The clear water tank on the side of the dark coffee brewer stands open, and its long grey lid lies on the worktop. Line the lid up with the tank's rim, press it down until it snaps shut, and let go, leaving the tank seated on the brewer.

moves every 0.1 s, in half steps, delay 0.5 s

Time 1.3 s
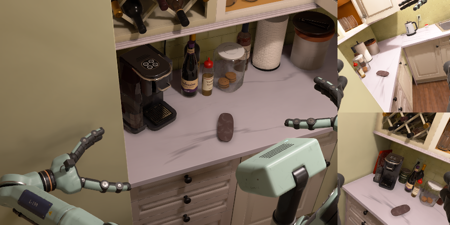C544 R605748521425518564561480577152t500408677i515590678m485590678e601730408 L456760473582519554548530417152t500592677i515409678m485409678e469730383

hold
R498504509498500501500t500504500i500497500m500497500
R493512521494498502500t500507500i500493500m500493500
R490522538491498505500t500510500i500490500m500490500
R486530554489496505500t500510500i500490500m500490500
R481538567485496506500t500509499i500490499m500490499
R479542581483496507500t500507499i500490499m500490499e529478577
R477546589481496505500t500506500i500490500m500490500e534480586
R476546594483496505500t500506500i500490500m500490500e541486588
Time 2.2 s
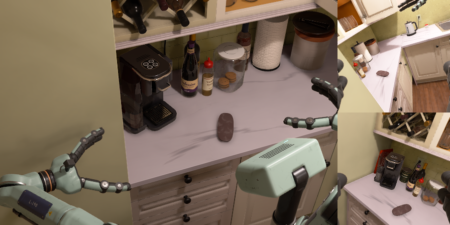C544 R603751525424519562560484578144t500416677i515583679m485583679e602728412 L456760473582519554548530417152t500592677i515409678m485409678e469730383

R478546595483498505500t500507500i500489500m500489500
R478544595482498503500t500508500i500489500m500489500
R478544595484500502500t500508500i500495500m500495500
R478544595486502502500t500508500i500495500m500495500
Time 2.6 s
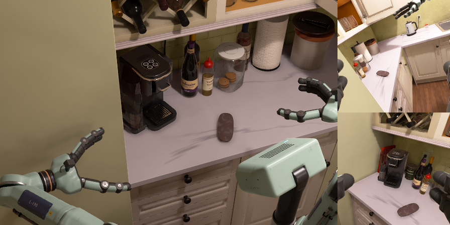C544 R599760542421523557557496582121t500426676i515570678m485570678e610724428 L456760473582519554548530417152t500592677i515409678m485409678e469730383

R478546593485502500500t500508500
R477548591485502498500t500500501i500496500m500496500
R475550590487504497500t500510500i500488500m500488500
R474552588488508495500t500500499i500499500m500499500
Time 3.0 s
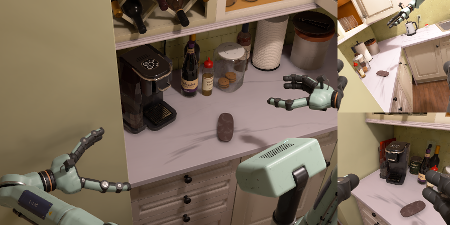C544 R594770562419528551555509583100t500435677i515558678m485558678e622723447 L456760473582519554548530417152t500592677i515409678m485409678e469730383

R471556585488510493500t500503499i500502500m500502500
R470560581490512492500t500499500
R467566576491514490500
R465572568492518488500
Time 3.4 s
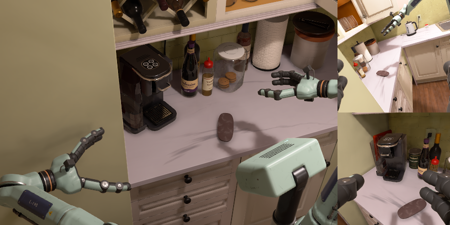C544 R589780582419534548555518582088t500441677i515552678m485552678e636728465 L456760473582519554548530417152t500592677i515409678m485409678e469730383

R462578558494522485500i500501500m500501500
R459584547495526483500
R459582532497530482500
R464574518499530482500
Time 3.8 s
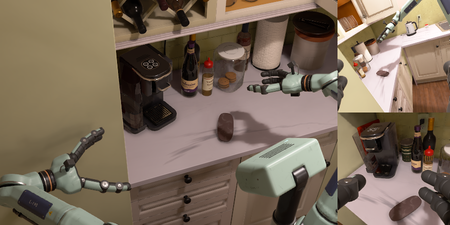C544 R582794599424542550561522576087t500444677i515554678m485554678e645736481 L456760473582519554548530417152t500592677i515409678m485409678e469730383

R469566509502528483500
R474556503502526485500
R477552500503524487500
R477548498503522487500
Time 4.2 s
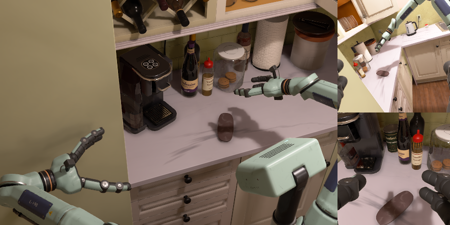C544 R574811610438552559575517563088t500444677i515554678m485554678e644741491 L456760473582519554548530417152t500592677i515409678m485409678e469730383

R476556496503526487500
R474564495504530484500
R474568495504532484500
R474568495504532484500
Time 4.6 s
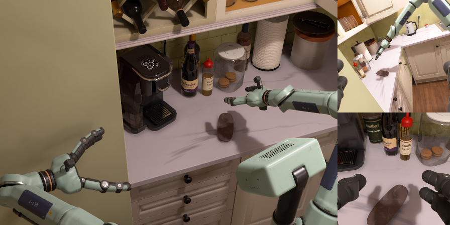C544 R568824611456557570587508548088t500444677i515554678m485554678e637741496 L456760473582519554548530417152t500592677i515409678m485409678e469730383

R476568494506532484500
R477566498506532484500
R480558501507528488500
R486548502506524490500
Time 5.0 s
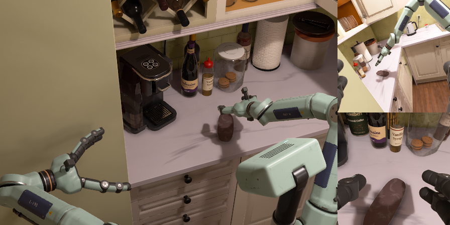C544 R564835611474558577595499533088t500444677i515554678m485554678e631742502 L456760473582519554548530417152t500592677i515409678m485409678e469730383

R492536500504518493500
R494524502503512495500
R496512501501506498500
R498504501
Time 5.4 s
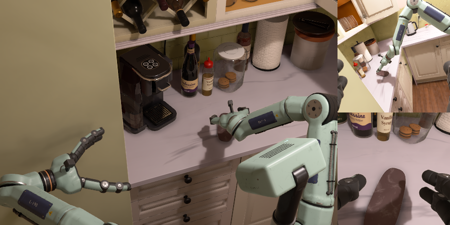C544 R559851611500556583599487508088t500444677i515554678m485554678e613751517 L456760473582519554548530417152t500592677i515409678m485409678e469730383

hold
hold
R502514499t500501500i500499500m500499500
R502526499t500504500i500495500m500495500
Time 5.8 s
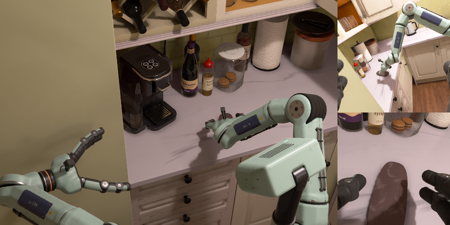C544 R558856611510554583599483499088t500444677i515554678m485554678e605756522 L456760473582519554548530417152t500592677i515409678m485409678e469730383

R504534499t500505500
R504532499t500507500i500495500m500495500
R501530498t500501500i500499500m500499500
R501526498t500500499
R499514498t500499500
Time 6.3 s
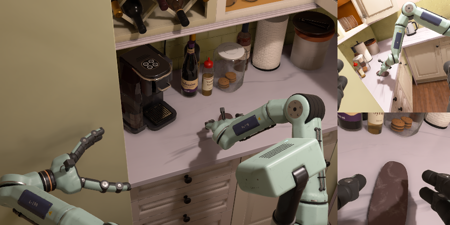C544 R558858611511554583599483498087t500444677i515554678m485554678e605757523 L456760473582519554548530417152t500592677i515409678m485409678e469730383

hold
hold
hold
Rt500503500i500496500m500496500
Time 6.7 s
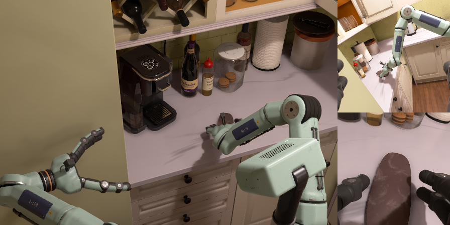C544 R559865611510554583599483498077t500450677i515549678m485549678e603761526 L456760473582519554548530417152t500592677i515409678m485409678e469730383

R502502499t500507500i500493500m500493500
Rt500510500i500490500m500490500
Rt500502500i500499500m500499500
R500500500t500508499i500494499m500494499
Rt500519496i500487498m500485498
Rt500529492i500478495m500476495
